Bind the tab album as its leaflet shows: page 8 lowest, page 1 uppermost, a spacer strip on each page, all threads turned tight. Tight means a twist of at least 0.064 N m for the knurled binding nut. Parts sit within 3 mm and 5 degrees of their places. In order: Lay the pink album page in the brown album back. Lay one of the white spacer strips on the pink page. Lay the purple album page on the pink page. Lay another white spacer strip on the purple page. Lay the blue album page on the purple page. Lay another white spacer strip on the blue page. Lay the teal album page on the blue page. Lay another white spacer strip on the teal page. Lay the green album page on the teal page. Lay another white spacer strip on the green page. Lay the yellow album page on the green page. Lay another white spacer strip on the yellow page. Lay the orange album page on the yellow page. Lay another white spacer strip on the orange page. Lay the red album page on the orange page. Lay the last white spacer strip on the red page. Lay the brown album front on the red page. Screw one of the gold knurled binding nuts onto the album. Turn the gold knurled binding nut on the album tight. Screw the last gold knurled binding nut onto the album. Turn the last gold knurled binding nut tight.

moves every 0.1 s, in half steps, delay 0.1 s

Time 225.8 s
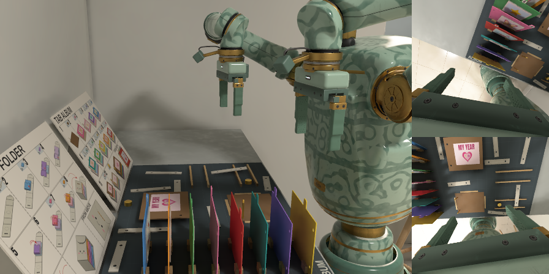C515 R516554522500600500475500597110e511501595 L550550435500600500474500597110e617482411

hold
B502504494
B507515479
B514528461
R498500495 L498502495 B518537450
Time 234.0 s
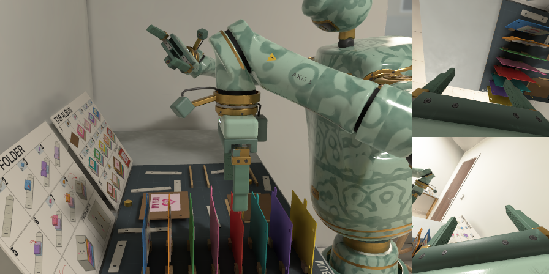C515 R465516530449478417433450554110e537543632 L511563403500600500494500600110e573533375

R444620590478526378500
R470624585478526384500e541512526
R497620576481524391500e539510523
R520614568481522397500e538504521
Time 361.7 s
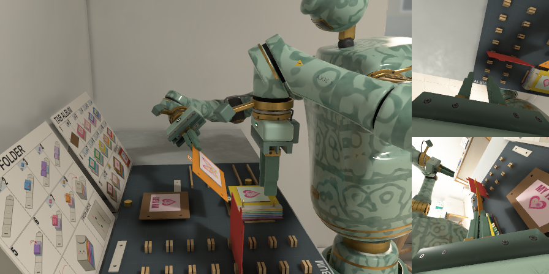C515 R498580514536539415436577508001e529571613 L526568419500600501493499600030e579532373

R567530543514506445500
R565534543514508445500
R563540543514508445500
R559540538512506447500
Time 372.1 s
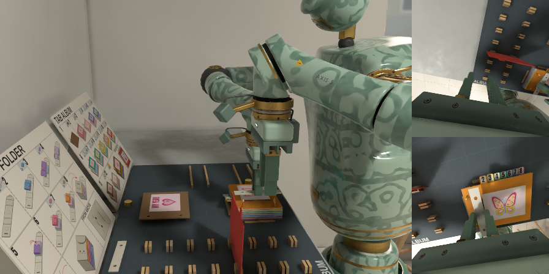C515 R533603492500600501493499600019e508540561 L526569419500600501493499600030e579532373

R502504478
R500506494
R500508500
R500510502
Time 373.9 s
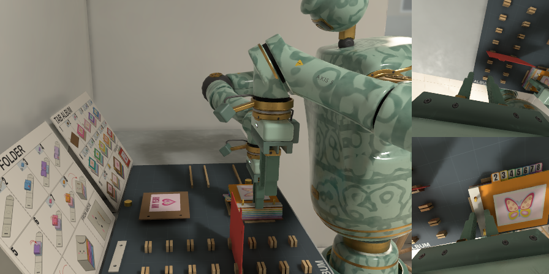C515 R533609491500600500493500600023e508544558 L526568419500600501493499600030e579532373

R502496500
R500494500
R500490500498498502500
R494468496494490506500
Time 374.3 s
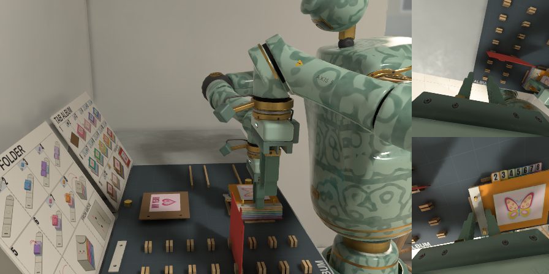C515 R533608491500600500493500600024e508543559 L526568419500600501493499600030e579532373

R489446491487480511500e497480512
R483454485479468519500
R477476480474460522500
R476486476472456524500
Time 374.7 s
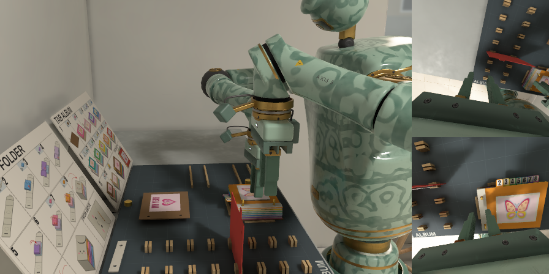C515 R530600488491599488476510596024e508543563 L526568419500600501493499600030e579532373

R476488476470458526500
R478488476470458526500
R478488476470456524500
R478486476470456524500
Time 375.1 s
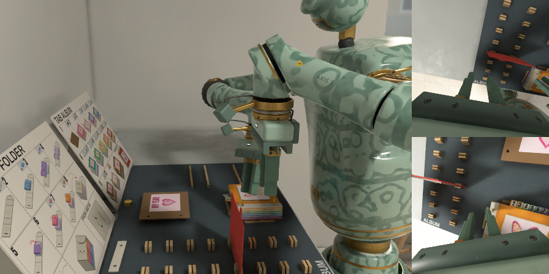C515 R525597483481591463444521580024e509553572 L526568419500600501493499600030e579532373

R480486477470458526500
R482484477470458526500
R482484477470456526500
R481484479470456526500
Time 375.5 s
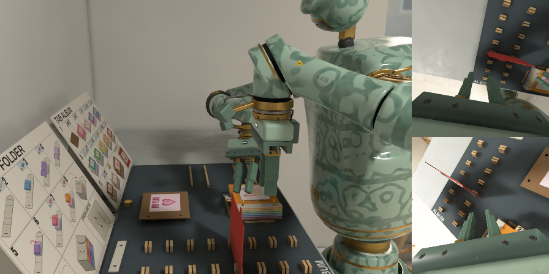C515 R520594478482577439419523554024e513563582 L526568419500600501493499600030e579532373

R483484479470458526500
R483482479470458526500
R485484479470456526500
R486486475470456524500
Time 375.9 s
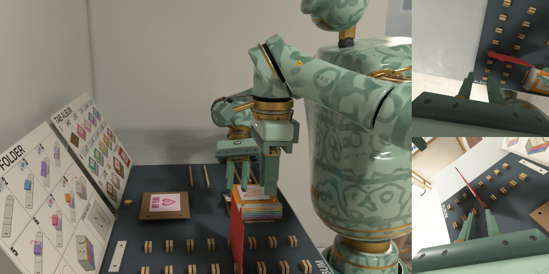C515 R517591474491560420403514521024e516567590 L526568419500600501493499600030e579532373

R488490471472458522500
R491500457479470519500
R498512448487484511500
R503516456494494506500
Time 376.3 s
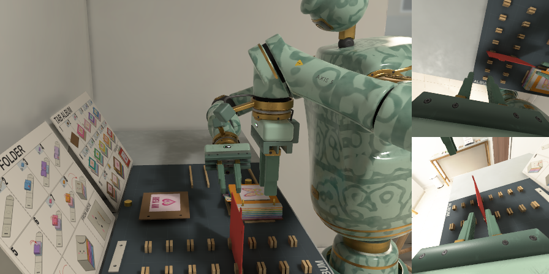C515 R514591466506545411400502495024e515567586 L526568419500600500493500600030e579532373

R504510472498498502500
R503506488
hold
hold
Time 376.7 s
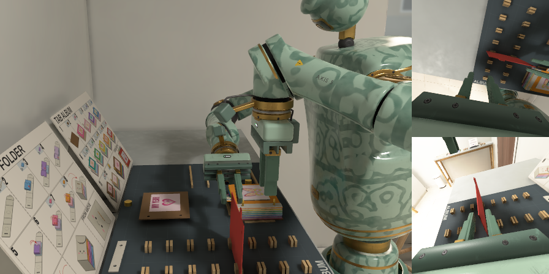C515 R515593461507544410400500493024e515569582 L526568419500600500493500600030e579532373

hold
R500498502500500500476
hold
hold
hold
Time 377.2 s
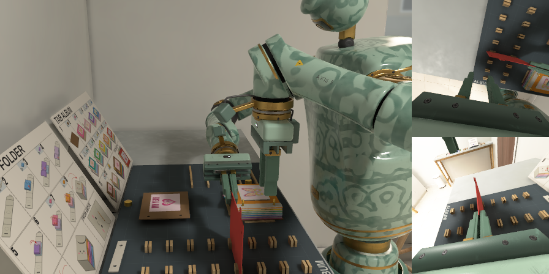C515 R514593461506544410400500493001e515569583 L526568419500600501493499600030e579532373

R504500500
hold
hold
R504476500
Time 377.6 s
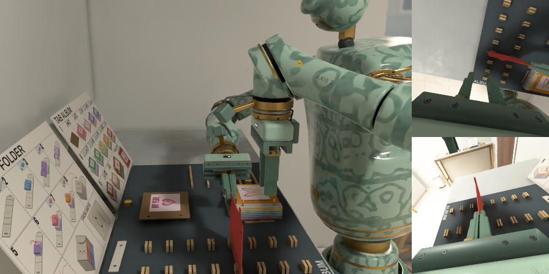C515 R514593461506544410400500493001e515569583 L526568419500600501493499600030e579532373

R503454508
R501436538500500494500
R499434574501500486500
R495442600502500476500
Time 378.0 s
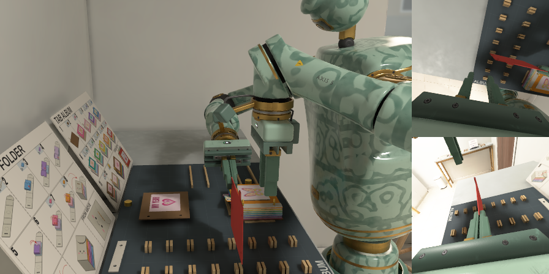C515 R514580471509544411400507493001e514561590 L526568419500600501493499600030e579532373

R494454612502498468500
R496472610503498458500
R499486606503500452500
R499496600504500448500
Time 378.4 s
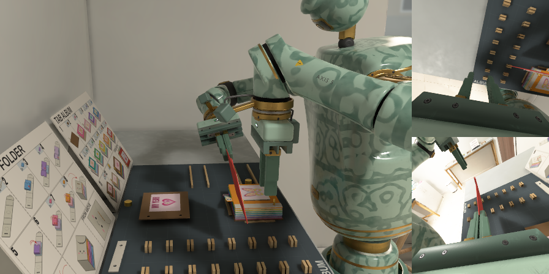C515 R514575494522541412407537494001e521557610 L526568419500600501493499600030e579532373

R500502592504500446500
R505516575508504446500
R510528557512506449500
R511532547514506449500
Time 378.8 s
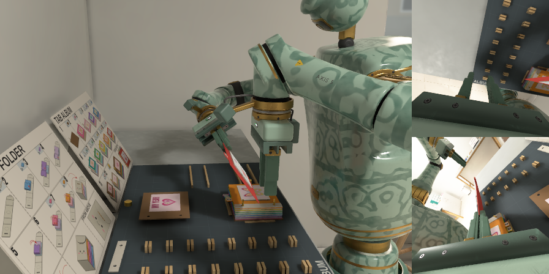C515 R515579509534536413428569500001e529558620 L526568419500600501493499600030e579532373

R511530545516506449500
R511524543515506451500
R513522543515506451500e521510518
R513524543516506449500e525522514
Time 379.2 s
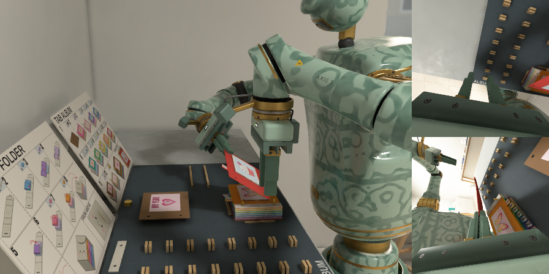C515 R517584517542532415453588510001e533559624 L526568419500600501493499600030e579532373

R513528543516506449500e527528512
R511532541515506453500e527530510
R511534539513506455500e526526508
R508528529511504465500e522524506
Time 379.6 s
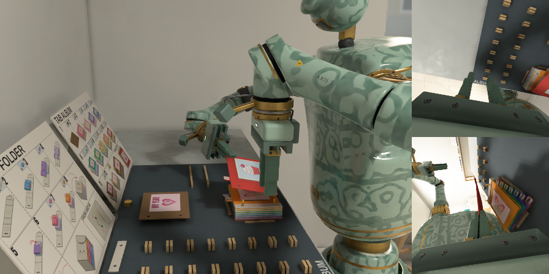C515 R519591526548525416488597522001e539565627 L526568419500600501493499600030e579532373

R507520519508502476500e516522501
R505510508e510516499
hold
R500498500500500500500
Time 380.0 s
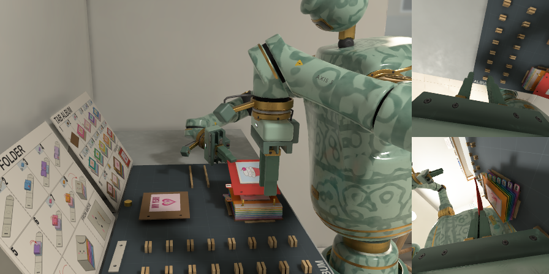C515 R520593528550523416498597526001e542568627 L526568419500600501493499600030e579532373

hold
R500500498
R503502488
R505502480
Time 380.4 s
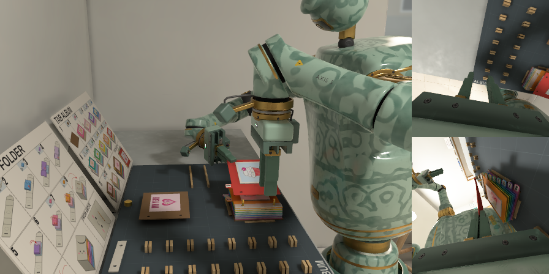C515 R520594527550523416498597526001e541568626 L526568419500600500493500600030e579532373

R506504478
R505504482
R503506490
R502506498
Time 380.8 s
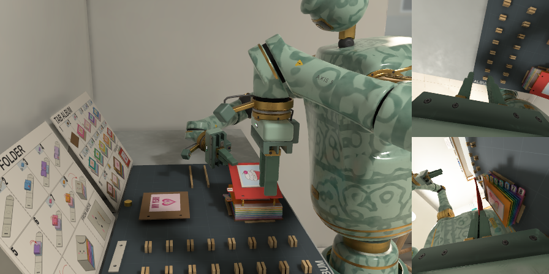C515 R521595524550523416498597526001e540570624 L526568419500600501493499600030e579532373

R500510500
R500514500
R500518498
R502518498
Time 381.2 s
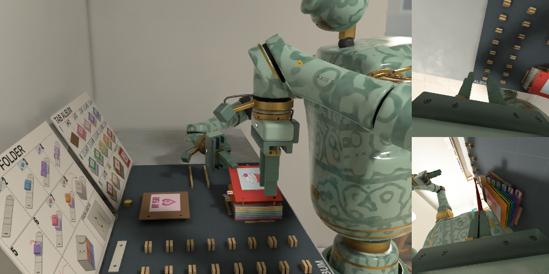C515 R521597524550523416499597525001e540572624 L526568419500600501493499600030e579532373

R502510500
R500504500
R500500500
hold
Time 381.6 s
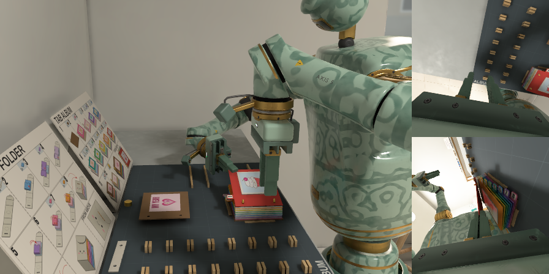C515 R521599523550523416498597526001e540572623 L526568419500600501493499600030e579532373

R502500500500502500521 L498500502500502500500
R500504502506506502500 L479510509500514500500
R500510502510510505500 L457520517500528500500
R500516504514516507500 L434530525500540500500
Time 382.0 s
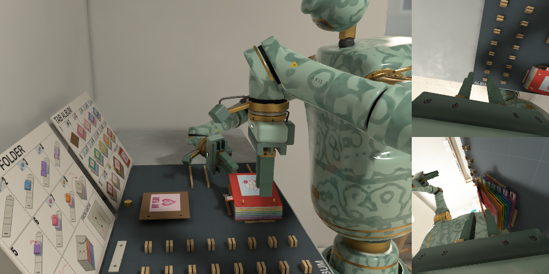C515 R521601524545528415498595530022e542571625 L520571422500600500507500600030e574533374

R499520508516518507500 L420536528500548502500
R499516518512512505500 L416540532500554502500
R498508528506506502500 L416540532500554502500
R497486540 L414540532500554502500
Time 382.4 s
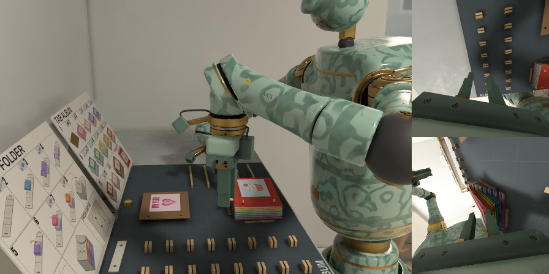C515 R521604527537536414497593537022e545569629 L505579427501600500539500592030e558538380

R496462552502500500500 L412540532500554502500e427546547
R489448569508500501500 L414540532500554502500
R484444581514500501500 L414540532500554504500
R485456571516500501500 L414540532500554504500
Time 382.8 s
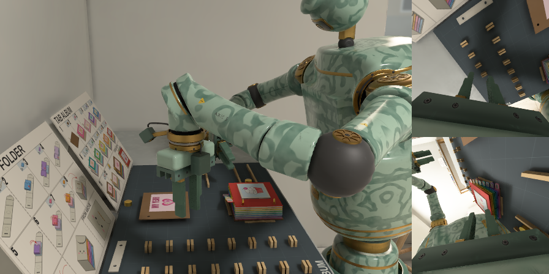C515 R518594541536541416497590542022e550559637 L486588434501600500571499570030e543547391

R488472551512500501500 L414540532500554504500
R494486526506500500500 L412540532500554504500
L412540532500554502500
R500500500 L414542532500554502500
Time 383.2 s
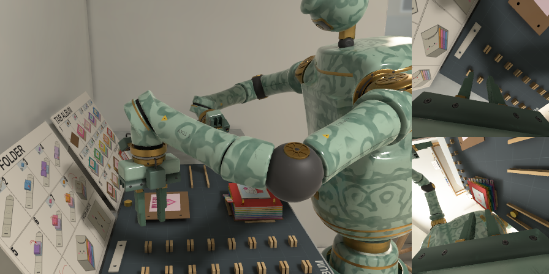C515 R517590548536546418497588548022e552554639 L468596441501600500593499537030e530555407

L418548530500552504500
L434560525500542504500
L455568517500530504500
L475556508500516504500
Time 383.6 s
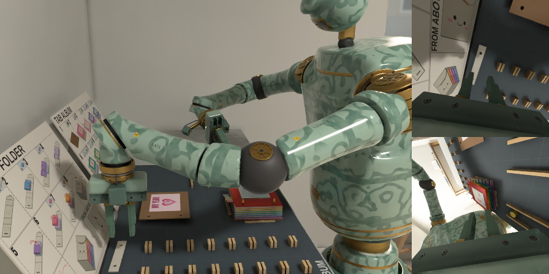C515 R517591548536546418497588548022e552555639 L454609446501600500600499507030e523559425

L490536501
L496516500
hold
hold
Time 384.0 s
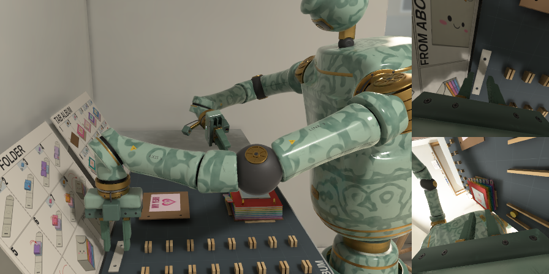C515 R517591548536545418497588548022e552555639 L453614447500600500600500505030e523561427

hold
L500518498500502500500
L500534498
L500526500
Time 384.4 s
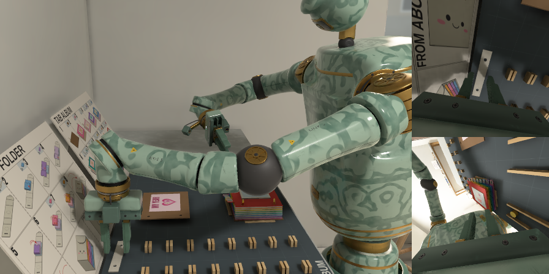C515 R517591548536545418497588548022e552555639 L452617446500600500600500504030e523562428

L500508500
hold
hold
L500504500500500500470
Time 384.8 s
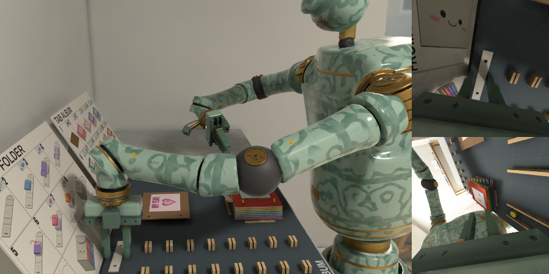C515 R517591548536545418497588548022e552555639 L452618446500600500600500504030e523562429

hold
hold
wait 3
L504472500
L512442505500494500500
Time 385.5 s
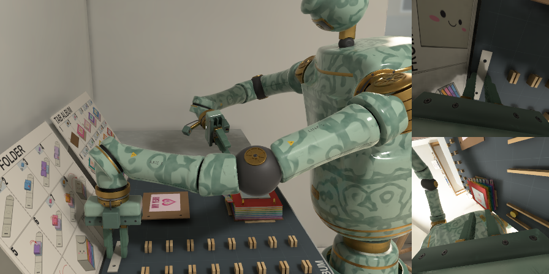C515 R517591548536545418497588548022e552555639 L453616447500600500600500504019e523562428

L537424515500478500500
L566432527500462500500
L586458534500454498500
L596480537500448496500
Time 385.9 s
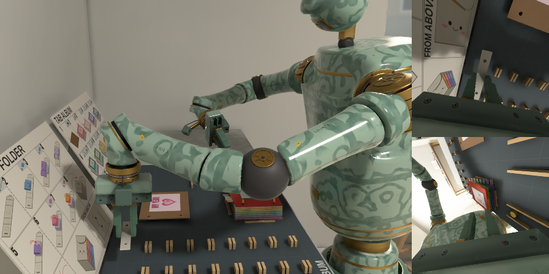C515 R517591548536545418497588548022e552555639 L462604451498600500597502523019e527561417

L600494539500446496500
L600496539502446496500
L598494539502446496500
L598494539500446496500
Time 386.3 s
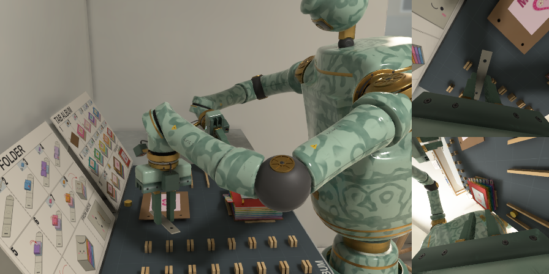C515 R517591548536545418497588547022e552555639 L481603459498600500582502557019e533559407

L597494541500446496500
L597496541500446496500e505484484
L598494539500444498500e503484490
L598494539500446498500
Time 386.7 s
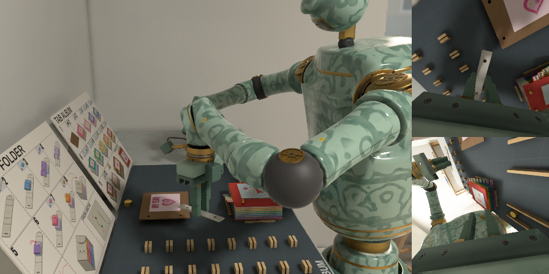C515 R517591548536545418497588548022e552555639 L501602467499600499554501584019e534555403

L598494539500446498500
L598496539500446496500
L598496539502446498500
L592496539500448498500e476484526
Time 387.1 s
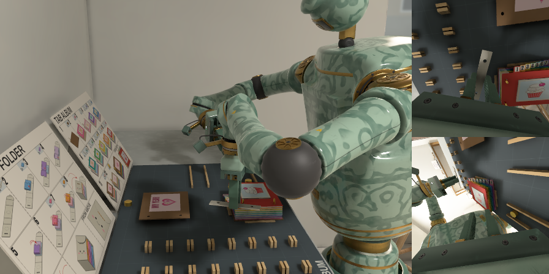C515 R517591548536545418497588548022e552555639 L524601476499600500512501599019e531550405

R502498500 L566504527500462498500
L539514517500478498500
L520512507500490498500
hold
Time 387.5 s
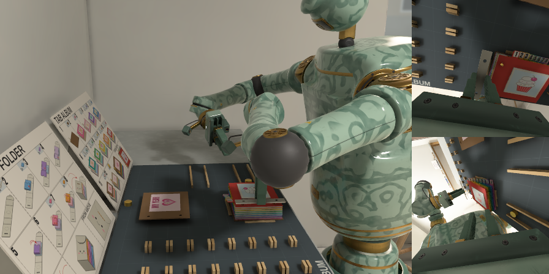C515 R517591548536545418497588548022e552555639 L533603480500600499494501600019e528550409

hold
hold
hold
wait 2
L496500526
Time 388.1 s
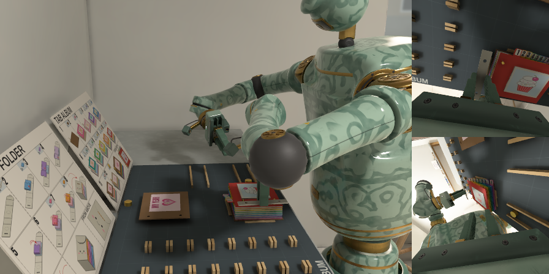C515 R517591548536545418497588548022e552555639 L534603481500600499493501600019e528550409

L495502550
L494504554
L497504540
L501504520
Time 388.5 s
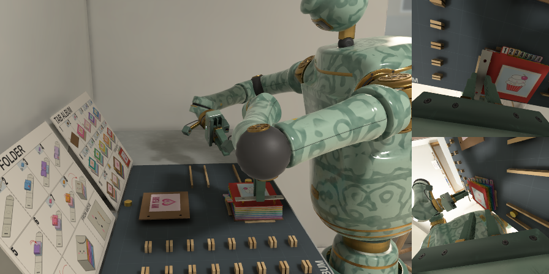C515 R517591548536545418497588548022e552555639 L532603490500600499493501600019e523550419

L502506506
L500508500
L500508500
L502512500e504518500
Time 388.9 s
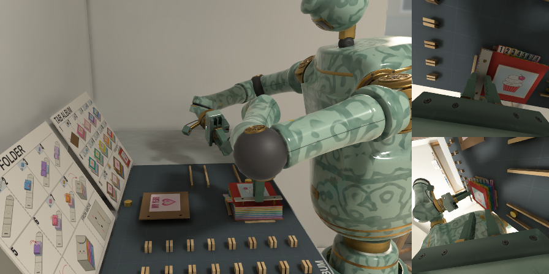C515 R517591548536545418497588548022e552554639 L532605491500600499493501600019e523551419

L502518500
hold
hold
hold
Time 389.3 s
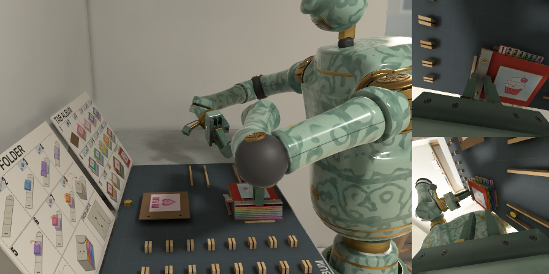C515 R517591548536545418497588548022e552555639 L532607491500600499493501600019e523554419

L500500500
R496500498500502502540 L500500500500500500511
R473504488496506502540 L500498500
R444510476492510503531 L500496500
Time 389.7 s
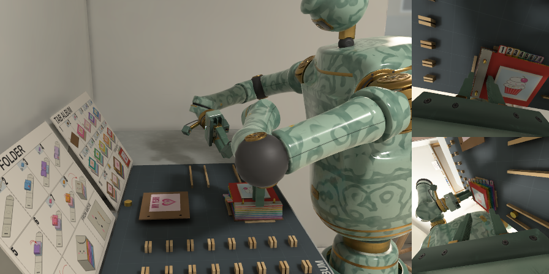C515 R515591547534545417497588547062e551555638 L532607491500600499493501600030e523554419

R416514464488514505500 L500496500
R399516457485518507500e451536456 L500490496
R391518454485520507500e450544446 L500466476
R389518454485520509500e456560435 L497442452
